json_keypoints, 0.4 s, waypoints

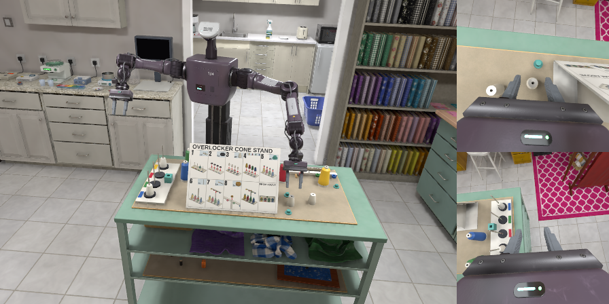R 605 -290 1159, 55 15 -82, 26 -97 0, 46. L 561 648 920, 51 14 -85, 27 -96 1, 51. Base. Camera 1969 773 1808, -84 -28 -46, -33 94 4
{"right": {"points": [538.4, -307.5, 1257.5, 596.4, -257.9, 1159.2, 613.5, -321.7, 1159.2]}, "left": {"points": [499.9, 631.5, 1021.6, 570.8, 613.8, 920.1, 551.9, 682.1, 919.7]}, "base": [0.0, 0.0, 0.000]}

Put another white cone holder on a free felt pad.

{"right": {"points": [538.6, -307.7, 1257.8, 596.7, -258.0, 1159.6, 613.8, -321.8, 1159.5]}, "left": {"points": [499.2, 631.1, 987.2, 570.5, 613.5, 885.9, 551.6, 681.8, 885.5]}}
